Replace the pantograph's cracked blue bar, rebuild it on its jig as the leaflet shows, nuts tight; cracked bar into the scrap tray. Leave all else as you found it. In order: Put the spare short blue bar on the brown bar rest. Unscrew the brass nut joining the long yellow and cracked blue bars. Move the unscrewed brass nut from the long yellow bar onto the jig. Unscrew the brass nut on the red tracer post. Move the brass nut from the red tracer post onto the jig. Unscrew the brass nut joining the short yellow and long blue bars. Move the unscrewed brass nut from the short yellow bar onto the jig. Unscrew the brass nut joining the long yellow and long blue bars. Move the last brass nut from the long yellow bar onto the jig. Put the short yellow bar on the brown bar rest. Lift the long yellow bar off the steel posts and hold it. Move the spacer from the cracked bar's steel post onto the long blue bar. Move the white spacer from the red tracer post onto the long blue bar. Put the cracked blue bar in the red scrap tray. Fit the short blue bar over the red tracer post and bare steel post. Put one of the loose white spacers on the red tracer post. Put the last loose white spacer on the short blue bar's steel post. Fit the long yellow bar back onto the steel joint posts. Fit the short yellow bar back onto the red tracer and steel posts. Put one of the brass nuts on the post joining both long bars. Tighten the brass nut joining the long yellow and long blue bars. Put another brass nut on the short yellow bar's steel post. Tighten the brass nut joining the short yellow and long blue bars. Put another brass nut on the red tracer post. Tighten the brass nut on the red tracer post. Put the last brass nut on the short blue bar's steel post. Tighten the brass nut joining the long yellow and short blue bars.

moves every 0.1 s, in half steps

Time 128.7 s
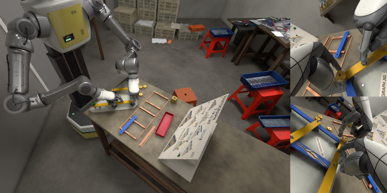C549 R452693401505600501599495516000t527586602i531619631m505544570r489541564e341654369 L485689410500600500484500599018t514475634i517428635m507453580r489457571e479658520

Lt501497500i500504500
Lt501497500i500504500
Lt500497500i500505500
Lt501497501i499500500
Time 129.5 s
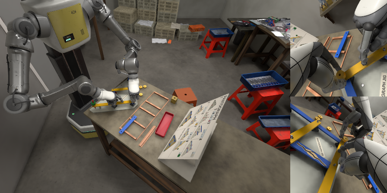C549 R451693401505600501599495516000t527586602i531619631m505544570r489541564e341654369 L485689410500600500484500599011t515469634i516431636m507453581r489457571e479658520

Lt500491497i502514496r500500497
Lt501489497m500500496r500500497
Ri498489504 Lt501489497m500500497r500500497
Ri498488504 Lt501489498m500500497r500500497
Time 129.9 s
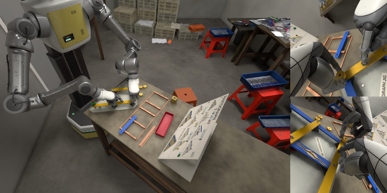C549 R451693401505600501599495516000t527586602i531618632m505544570r489541564e341654369 L485689410500600500484500599009t515469634i517433635m507452576r489456568e479658520

Lt501489498m500500497r500500497
Ri499489503 Lt501489498m500500497r500499497
Lt501489497m500500497r500499497
Ri499490503 Lt501489497m500500497r500499497
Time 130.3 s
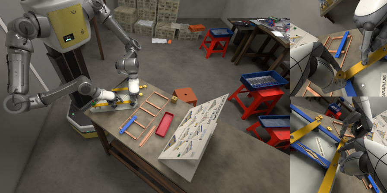C549 R451693401505600501599495516000t527586602i531618632m505544570r489541564e341654369 L485689410500600500484500599009t515468634i517433635m507452573r489456564e479658520

Ri499489503 Lt501489497m500500497r500499497
L502494501t501489497m500500497
Ri499489502 L502490501t501489497m500500497r500499498
Lt501489497m500499498r500499499
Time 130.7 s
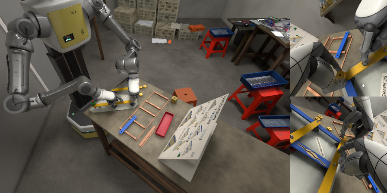C549 R451693401505600501599495516000t527586602i531619631m505544570r489541564e341654369 L485688410500600500484500599009t515469634i517434635m507452569r489454561e480658520

Ri498488503 Lt501489497
Ri498487503 Lt501489497
Ri498486504 Lt501489497
L499496502t501489497
L499484502t501489497
Ri498486504 L503472505t501489497i502511497
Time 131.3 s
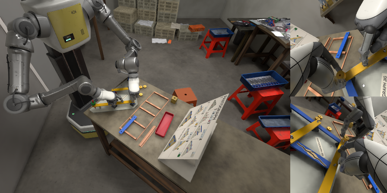C549 R452693401505600501599495516000t527586602i531619630m505544570r489541564e341655369 L485688410500600500484500599010t515469634i517434635m507451568r489454560e480657520

L520468522t501489497
L540472543t501489497
Ri498485505 L557482562t500489497
L566494573t500489497
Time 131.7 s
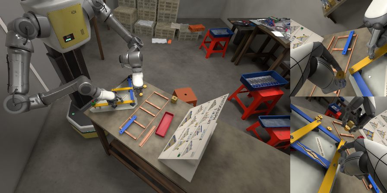C549 R452693401505600501599495516000t527586602i531619630m505544570r489541564e341654369 L493681418500600500484500599010t515469634i517433635m507451568r489454560e485654527

L569500576t500489497
Ri499487505 L567506571t500489497
L553534556t500489497
Ri499487504 L535564535t500489497
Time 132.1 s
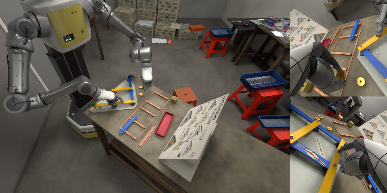C549 R452693401505600501599495516000t527586602i531618632m505544570r489541564e341654369 L506684432500600500484500599010t515469634i517433635m507451568r489454560e488651541

Ri499488504 L517576518t501489497
L504572506t501489497
Ri499489503 L498556499
Ri499489503 L498534499
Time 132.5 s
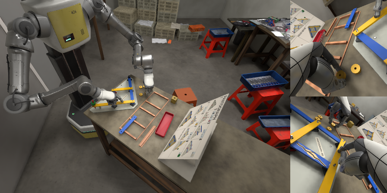C549 R452693401505600501599495516000t527586602i531618632m505544570r489541564e341654369 L508699434500600500484500599010t515468634i517433635m507451568r489454560e483656543

L499516502
hold
hold
R496504501i499488503 Lt500494499i500506499
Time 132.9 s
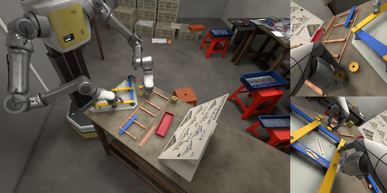C549 R451693401505600501599495516000t527586602i531619631m505544570r489541564e341654369 L508701434500600500484500599010t515469634i517433635m507451568r489454560e483656544

R496486501 Lt500501500i500501500
R496456494 Li500499500
R495432484 L499498502
R489440456i501507498 L497486501t500499500i500498500
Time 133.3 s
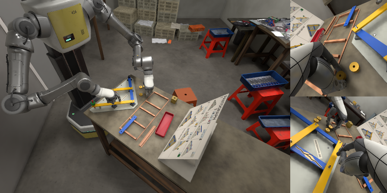C549 R451685399501600500599499516000t527586602i530607634m505544570r489541564e343650365 L509701434500600500484500599012t515471634i517433636m507451568r489454560e483656544

R485462425i501511497 L498468499t500500499i500498500
R481478407i501510497 L498442499t499504500i499494500m500500501
R478486404 L497430501t499508500i500490500m500499504r500502505
R478490410 L499438502i499491500m500501507r500501506
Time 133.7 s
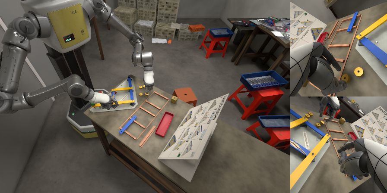C549 R447679383500600500599500516000t527586602i531617631m505544570r489541564e336638358 L508693434500600500484500599016t515473634i517428636m507451569r489454560e486653544

R481492418 L499456502t500503500m500500506r500500507
R487494439 L499476502m500501506r500501506
R492496461 Lm500501505
R496496482 Lm500501504r500502503
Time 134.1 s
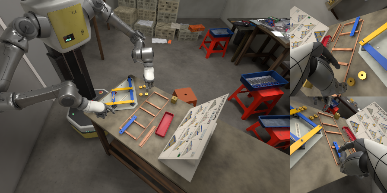C549 R444678367500600500599500516000t527586602i531618631m505544570r489541564e331631355 L508685434500600500484500599024t514477634i516421636m507452578r489456570e488651544

hold
Lr500500501
Lm500500501
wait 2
Lt500501500i500499500m500500501
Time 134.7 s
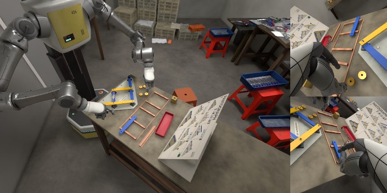C549 R444678366500600500599500516000t527586602i531618631m505544570r489541564e331630354 L508685434500600500484500599024t514477634i516421636m507453580r489457571e488651544

Lt499508502i501490502m499499511
Lt497519502i502480502m498486536
Lt496527499i505473499m498457550
Lt496524497i505480497m499444541
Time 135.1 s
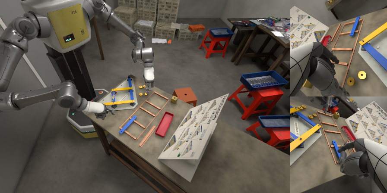C549 R444678366500600500599500516000t527586602i531618631m505544570r489541564e331630354 L508685434500600500484500599071t510499635i520397637m505428626r489457571e488651544

Li507487497m502451519
Li505494499m502472503
hold
Lt500501500m500495499
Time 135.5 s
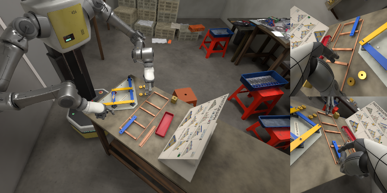C549 R444678366500600500599500516000t527586602i531618631m505544570r489541564e331630354 L508685434500600500484500599103t509510633i525387635m507389635r489457571e488651544

Lm500498500
Rt499498502i499500500
Rt496485515i495499501m501500501
Rt489454532i490497502m501500502r500501502
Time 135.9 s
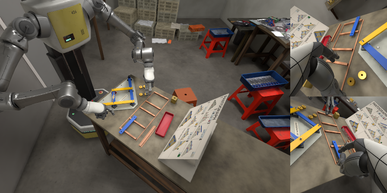C549 R444678366500600500599500516000t525578610i528618632m506543570r489541564e331630354 L508685434500600500484500599103t509510633i526388635m507387635r489457571e488651544

Rt485425531i490495503m501502506r500501505
Rt486428517i491495502m500504508
Rt491447501m500503507r500502505
Rt496472496i497498501m500502505r500502504
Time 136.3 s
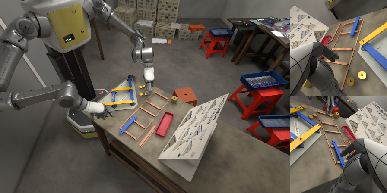C549 R444678366500600500599500516065t510498635i517613634m506547579r489542570e331630354 L508685434500600500484500599103t509510633i526388635m507387635r489457571e488651544

hold
hold
hold
Rt500504501i499497501 L484498503t501495501i500503501m500504500
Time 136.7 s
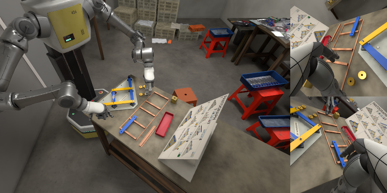C549 R444678366500600500599500516072t509490633i517610635m506547580r489543572e331630354 L508685434500600500484500599103t509510633i526388635m507387635r489457571e488651544

Rt501508501i499494501 L467498504t501491501i500507501m500507500
Rt502510500i500491500 L446496505t502489500i500510500m500510500
Rt502510500i500492500 L424494506t502490500i500510499m500510500
Rt501509500i500495499 L408494509t502491500i500509499m500511500
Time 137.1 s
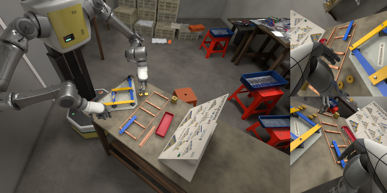C549 R444678366500600500599500516055t511502634i516599636m506547580r489543572e331630354 L495684435500600500484500599081t511497634i525400635m507399635r489457571e485654545

Rt502509500i500495499 L400494508t502490500i500509500m500511500
Rt502510500i500492499 L398494508t502489500i500510500m500511500
Rt502510500i500490500 L398494508t502489500i500510500m500511500
Rt502510500i500490500 L404494508t502490500i500511500m500511500
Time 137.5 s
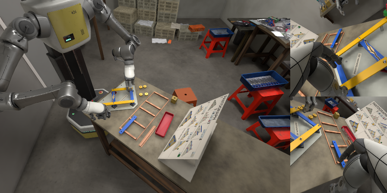C549 R444678366500600500599500516038t513514634i516589635m506547580r489543572e331630354 L474683437500600500484500599055t513484634i525412635m506413635r489457571e478661545

Rt502510500i500489500 L417496508t502491500i500511500m500511500
Rt501508500i500489500 L437496506t501491500i500511500m500507500
Rt501507500i500489500 L458498505t500498500i500501500m500502500
Rt501506500i500495500 L480500504t500502500i501500500m500501500
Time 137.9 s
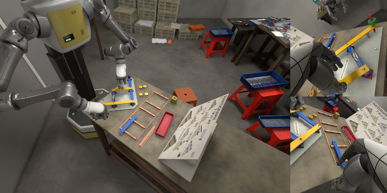C549 R444678366500600500599500516023t514523634i516578636m506547580r489543572e331630354 L462683438500600500484500599037t514476634i525423635m506421635r489457571e472666543

Rt500501500i500496500 L493498502t500501500i500502500m500503500
Rt501502500 Lt500501500i500501500m500501500
Ri500496499m500500499r500500499 Lt500495499i499502499m500502499r500500499
Rt501507499i501491498m500500497r500500497 Lt500499500i500501500m500501500r500500501
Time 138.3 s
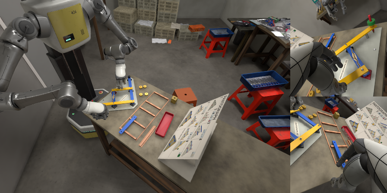C549 R444678366500600500599500516017t515527634i517573635m507547580r489543571e331631354 L461683438500600500484500599036t514476634i525423635m506423635r489457571e472666542

Rt500501500i499500500m500500501r501500500 Li500499500m501500500r500500501
Rt500502500i500499500m500500501r500500501 Lt500498500i500501500m500501500r500500499
Rt500498501i499504501 Lt500492499i500504500m500504499r500500497
Lt501489498i500506499m500505498r500500497
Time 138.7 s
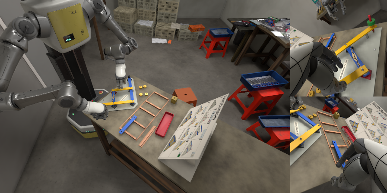C549 R444678366500600500599500516015t515528634i517573635m507547580r489543571e331631354 L461683438500600500484500599029t515472633i525426635m507426635r489457569e472666542

Rt500499500 Lt500501500i500499500m500500501r500500501
Lt499504501i500498500m500498501
hold
Lm500499500
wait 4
L499498504
hold
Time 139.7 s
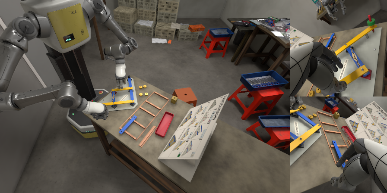C549 R444678366500600500599500516016t515528634i516574635m507547580r489543571e331631354 L461683438500600500484500599033t515474634i525425635m507425635r489457571e472666543

hold
hold
L499510502
L499524502500498500500
L499536502
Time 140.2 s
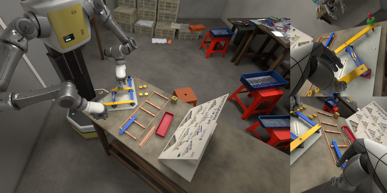C549 R444678366500600500599500516016t515528634i516574635m507547580r489543571e331631354 L461685438500600500483500599033t515474634i525425635m507425635r489457571e471667543

L499542502498498499500
L499536504
L499524504
hold
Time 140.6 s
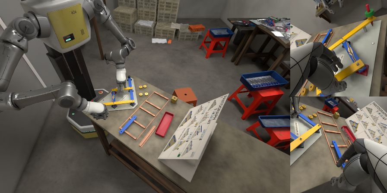C549 R444678366500600500599500516016t515528634i516574635m507547580r489543571e331631354 L461693438500600500482500598033t515474634i525425635m507425635r489457571e467669546

L499502502500500500500
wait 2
Lt500498500m500502500
Lt501495500i500503500m500505500
hold
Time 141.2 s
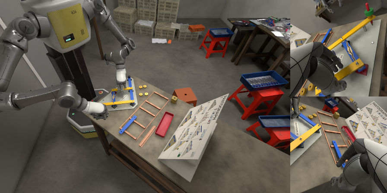C549 R444678366500600500599500516016t515528634i516574635m507547580r489543571e331631354 L461693438500600500482500598029t515472634i525425635m507427635r489457571e467669546

Lt501496500i500503500m500505500
Lt501497500i500503500m500505500
Lt500497500i500503500m500505500
Lt500497500i500503500m500505500
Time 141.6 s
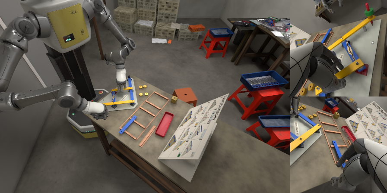C549 R444678366500600500599500516016t515528634i516574635m507547580r489543571e331631354 L461693438500600500482500598020t516468634i525430635m507433636r489457571e467669546

Lt500501500i500503501m500500499
Li500503501m500499500
Li500504500
Li500506500
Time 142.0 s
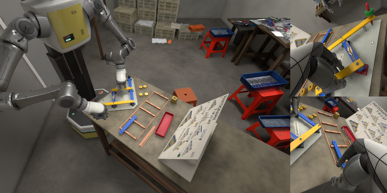C549 R444678366500600500599500516016t515528634i516574635m507547580r489543571e331631354 L461693438500600500483500598020t515469634i525433636m507432636r489457571e467669546

Li500506500
Lt500495499i500502499m500503499
Lt501490498i499503498m500505498r500500498
Lt501485496i499505497m500507497r500500497
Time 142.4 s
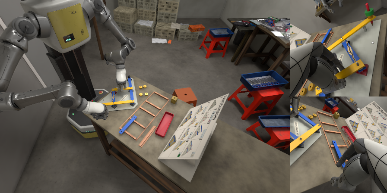C549 R444678366500600500599500516016t515528634i516574635m507547580r489543571e331631354 L461693438500600500482500598018t515468634i526435636m507434635r489456571e467669546

Lt501487497i499506498r500500497
Lt501487497i499507498r500500497
Lt501488497r500500497
Lt501488497r500500497
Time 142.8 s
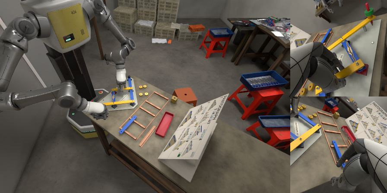C549 R444678366500600500599500516016t515528634i516574635m507547580r489543571e331631354 L461693438500600500482500598016t516467634i526435636m507434635r489456566e467669546

Lt501488497r500499497
Lt501488497r500499497
Lt501488497r500499497
L499498502500498500500t501488497r500499497
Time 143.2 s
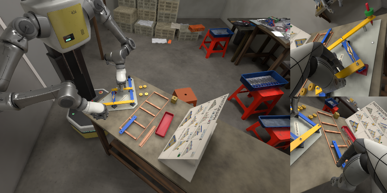C549 R444678366500600500599500516016t515528634i516574635m507547580r489543571e331631354 L461693438500600500482500598016t516467634i526435636m507434635r489455563e467669546

L500496500t501488497
L500492500500498500500t501488497r500499499
L502486501500498500500t501487497r500499499
L501480503t501487497
